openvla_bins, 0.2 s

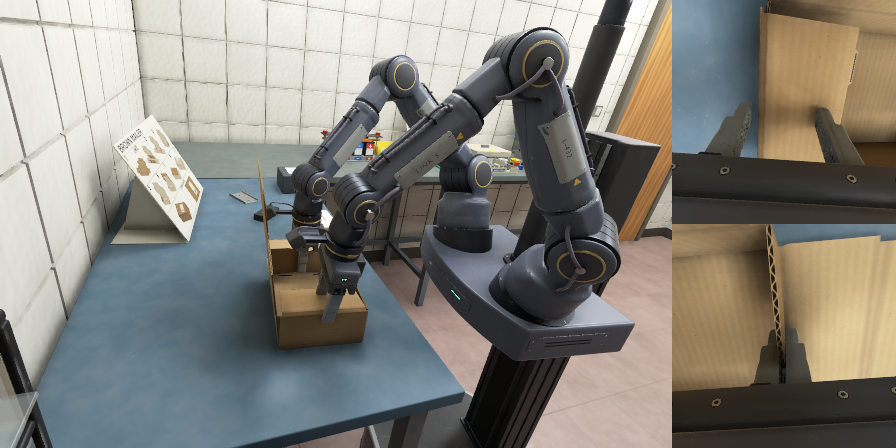R -87 106 915, -13 90 41, -24 -43 87, 3. L -20 147 691, -24 83 50, -20 -55 81, 59. Base. Camera 516, 10 -90 -42

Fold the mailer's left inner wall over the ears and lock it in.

128 128 128 128 128 128 0 128 128 128 128 128 128 137 128 128 128
